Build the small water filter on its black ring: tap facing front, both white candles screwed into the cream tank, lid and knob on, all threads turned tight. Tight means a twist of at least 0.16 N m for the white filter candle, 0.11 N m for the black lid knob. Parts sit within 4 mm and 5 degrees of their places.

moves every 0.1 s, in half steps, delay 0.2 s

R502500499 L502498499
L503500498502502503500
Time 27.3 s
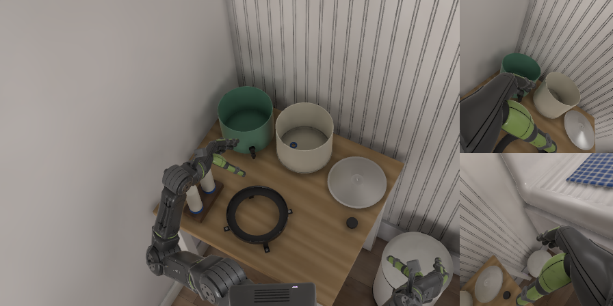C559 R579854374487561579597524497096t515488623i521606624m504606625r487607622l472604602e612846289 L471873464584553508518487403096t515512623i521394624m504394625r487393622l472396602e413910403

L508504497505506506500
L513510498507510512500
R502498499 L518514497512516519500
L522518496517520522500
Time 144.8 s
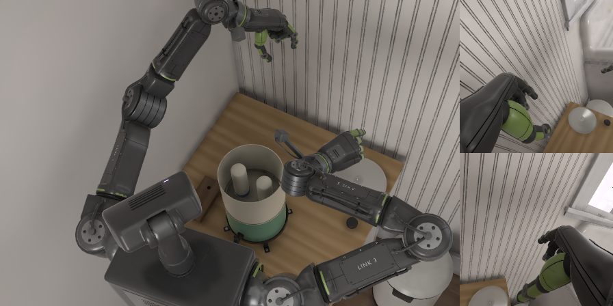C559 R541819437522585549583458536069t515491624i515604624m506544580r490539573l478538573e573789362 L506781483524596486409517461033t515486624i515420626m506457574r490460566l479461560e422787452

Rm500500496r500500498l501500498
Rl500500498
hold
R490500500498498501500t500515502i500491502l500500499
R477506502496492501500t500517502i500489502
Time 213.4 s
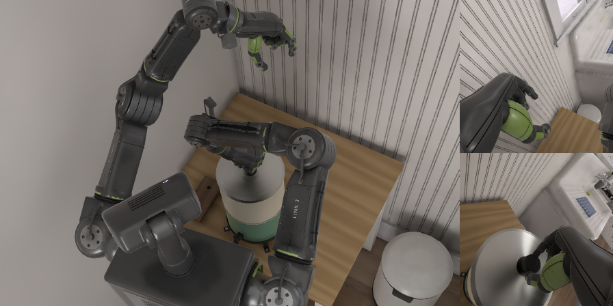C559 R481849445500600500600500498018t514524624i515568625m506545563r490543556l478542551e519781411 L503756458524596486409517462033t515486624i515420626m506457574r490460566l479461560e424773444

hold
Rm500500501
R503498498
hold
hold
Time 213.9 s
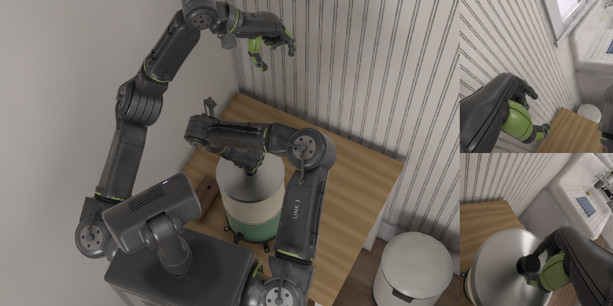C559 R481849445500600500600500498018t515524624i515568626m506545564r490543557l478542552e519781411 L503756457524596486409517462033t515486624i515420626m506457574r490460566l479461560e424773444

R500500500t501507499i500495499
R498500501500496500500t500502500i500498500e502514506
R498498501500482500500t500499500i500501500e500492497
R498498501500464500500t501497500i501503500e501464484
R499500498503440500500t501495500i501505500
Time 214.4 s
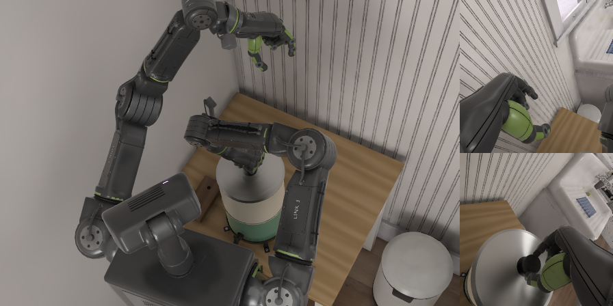C559 R481849445500600500600500499018t514523624i515568626m506545564r490543557l478542552e519782411 L503756457524596486409517462033t515486624i515420626m506457574r490460566l479461560e424773444

R499500496500420500500t501492500i500509500m500499504r500498503l500500501e539478476
R500498497500410500500t500495500i499507500m500500506r500497504l501497503e561496474
R500496497500406500500i500504500m500500506r500498506l501499503
R500498497501404502500m500500505r500500505l501497504
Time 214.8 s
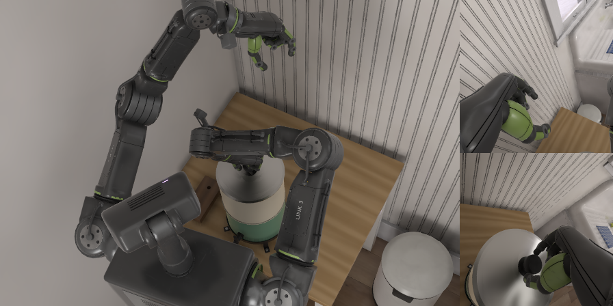C559 R480849445500600500592500540026t515518625i515574626m506545565r490542557l478542552e523776407 L503756458525596486409517462033t515486624i515420626m506457574r490460566l479461560e424773444

R500498497500402500500m500499504r500500504l501498503
R500498497500402500500t500501500l501499503e587520450
R500498497500402500500r500500502
R500498497500404500500m500500501
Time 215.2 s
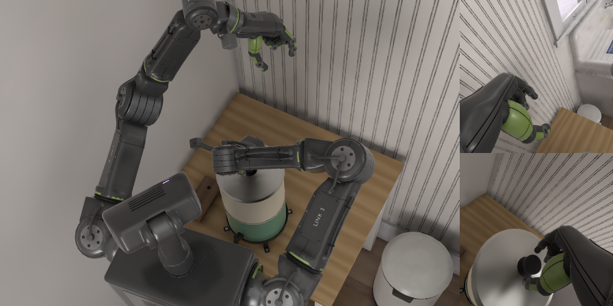C559 R480849445501600500533499594030t515516624i515578626m506544573r490540564l479538557e544779397 L504756457524596486409517462033t515486624i515420626m506457574r490460566l479461560e424773444

R499498498498408501500l500500501e562532453
R499498498500416503500r500500501l500500501
R499498498501424502500l500500501
R497498500500426500500
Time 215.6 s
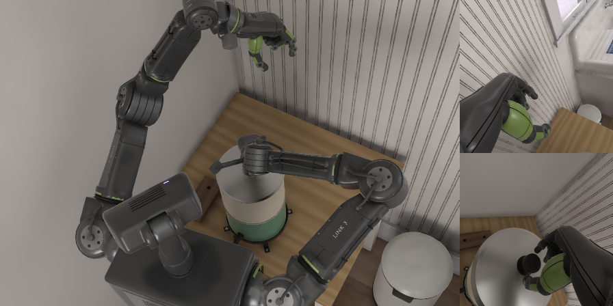C559 R481849445501600500472500596029t515516625i515578626m506544574r490540565l479539558e555784390 L504756457524596486409517462033t515486624i515420626m506457574r490460566l479461560e424773444

R497498500500426500500
R497498500500426500500e514580515
R499500498500422500500e503602528
R502502499500412500500
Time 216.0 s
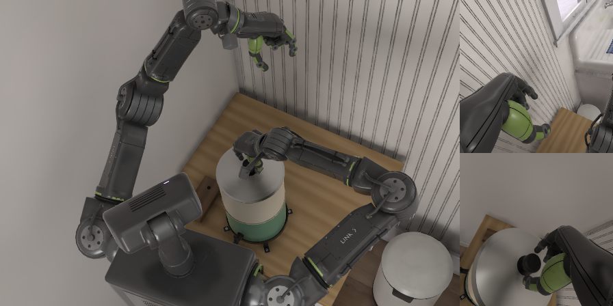C559 R481849445500600500425500566029t515516625i515578626m506544574r490540566l479539559e561791387 L504756457524596486409517462033t515486624i515420626m506457574r490460566l479461560e424773444

R499500498500406500500
R496496498501410502500
R493498498501424502500
R496498498502444499500
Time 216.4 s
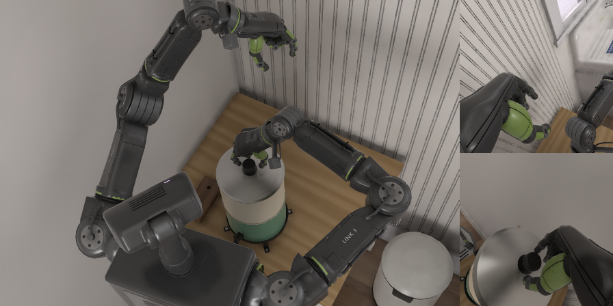C559 R481849445500600500400500509029t515516625i515578626m506544574r490540566l479539559e558808394 L504756457524596486409517462033t515486624i515420626m506457574r490460566l479461560e424773444

R499498498502466499500
R499498498500486500500
hold
hold
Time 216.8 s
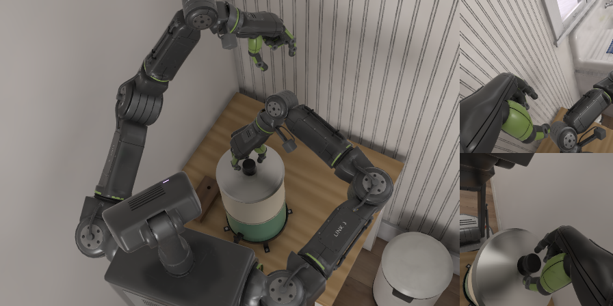C559 R480849445500600501406500466029t515516625i515578626m506544574r490540566l479539559e551812401 L503756457524596486409517462033t515486624i515420626m506457574r490460566l479461560e424773444

hold
Rt500505500i499494500
R499498496
Rt500505500i500494500
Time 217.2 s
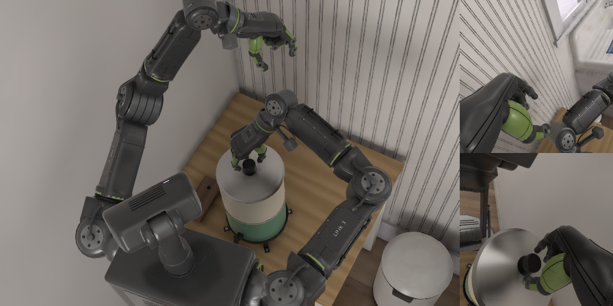C559 R481849445500600500406500465028t515517625i515577626m506544574r490540566l479539559e551812401 L504756457524596486409517462033t515486624i515420626m506457574r490460566l479461560e424773444

R499498498502502499500t500504500i500493500
Rt500504500i500493500
R499498498500504500500t500504500i500498500
R500498497500518500500t500505500i500499499e513492488
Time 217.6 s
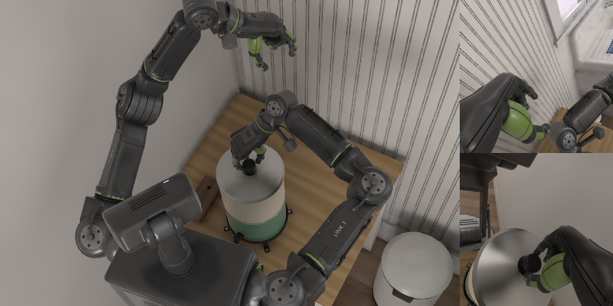C559 R480849445500600501406500466019t515523625i515570626m506544574r490540566l479539559e551811401 L504756457524596486409517462033t515486624i515420626m506457574r490460566l479461560e424773444

R500498497500538500500t500503499i501493498
R500498497500560500500t501508498i501486497m500500498r500500498l500501499
R500498497500578500500t502513496i503480495m500500497r500500497l501500497
R500498497500590500500t502515496i503480495m500500497e538466454
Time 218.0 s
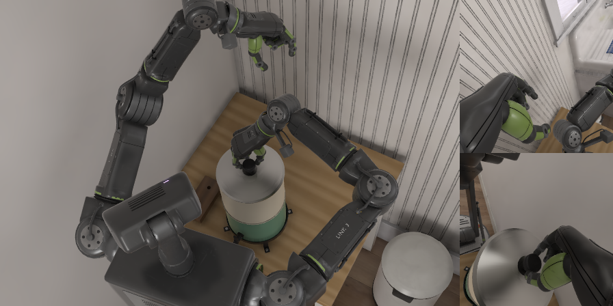C559 R481849445500600501400500492017t514525624i515569626m506544574r490540566l479539559e556810396 L503756457524596486409517462033t515486624i515420626m506457574r490460566l479461560e424773444

R500498497500592500500m500500497r500500497l501501497e527446460
R500498497500588500500i502481495m500500497r500500497l501501497
R500498497502582499500m500500497e503444480
R500498497502580499500t502515496m500500497r500500497l500500498
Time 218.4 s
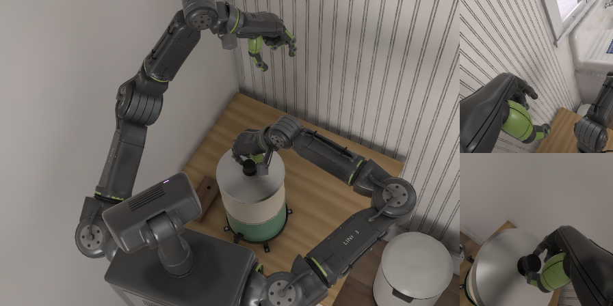C559 R481849445500600500412500548016t515525624i516568626m507544570r490540563l479539556e562803389 L503756457524596486409517462033t515486624i515420626m506457574r490460566l479461560e424773444

R500498497500578500500e481448504
R500498497500580500500m500500497r500501497l500500498
R500500497499586498500
R499500498499594498500m500500497r500501498l500501498e445468546
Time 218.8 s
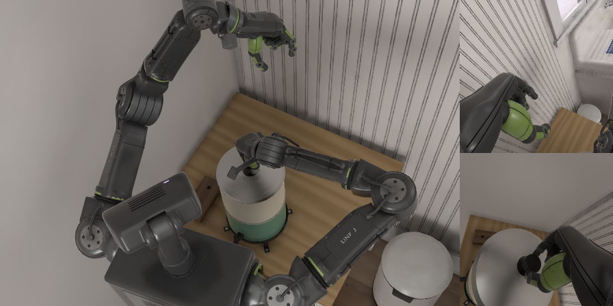C559 R481849445500600500461499592016t515525624i515568626m507544567r490540559l479540553e559789388 L503756457524596486409517462033t515486624i515420626m506457574r490460566l479461560e424773444

R499498498500598500500
R499498496502598499500
R499498496499598498500t502516496m500501499r499501499l500501500e418476554
R500498497499598498500
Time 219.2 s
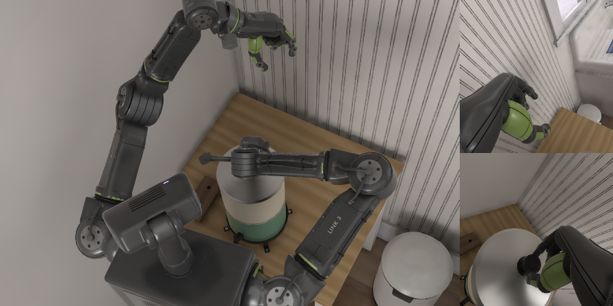C559 R481849445499600501522499598016t515524624i515567626m507544564r490541557l479541551e550785396 L503756457524596486409517462033t515486624i515420626m506457574r490460566l479461560e424773444

R500498497500598500500
R499498496500596500500i502483495r500501499e425492534
R499498496499592498500e424472519
R499498496499586498500e431470512
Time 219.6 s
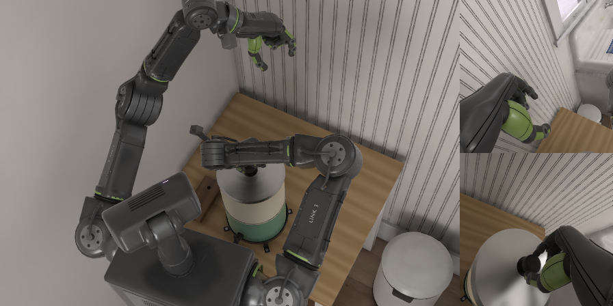C559 R481849444499600501581500558017t516524624i515567626m507545563r490542557l478542551e533782406 L503756457524596486409517462033t515486624i515420626m506457574r490460566l479461560e424773444

R500498497500566500500
R500498497500546500500e486524515
R500498497500524500500
R502498499500508500500
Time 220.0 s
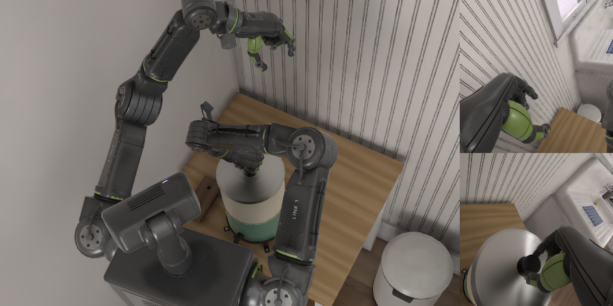C559 R481849444500600500600500502017t516524624i515567626m507545563r490543556l478542551e519779410 L503756457525596486409517462033t515486624i515420626m506457574r490460566l479461560e424773444

hold
hold
R499498498t501513497i502486496e505512504
R497498500501496502500t500505499i500495499e508514504
